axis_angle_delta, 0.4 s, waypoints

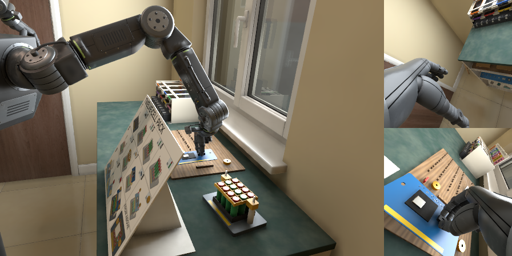R 336 -567 74, 5 -8 -100, 86 52 0, 6, tips 13 30 105, 19 49 105, 4 49 105, -8 35 48, -18 35 43. L 447 228 348, 0 0 -100, -100 0 0, 81, tips 13 10 103, 18 -89 104, 3 -90 105, -11 -90 102, -24 -88 86. Base. Camera -478 -746 500, 90 24 -38, 28 -96 6

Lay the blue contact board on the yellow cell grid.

right position: -6.6 -5.7 5.0; rotation: 0.04 0.01 -1.00 28.4; gripper: 0.0; thumb: 0.2 1.6 -0.6; index: -0.1 -0.8 -0.3; middle: 0.0 -0.8 -0.4; ring: 0.0 -0.1 0.1; little: 0.0 0.0 0.0
left position: 0.0 0.0 0.0; rotation: -0.99 -0.12 -0.08 0.1
base: 0.0 0.0 0.0
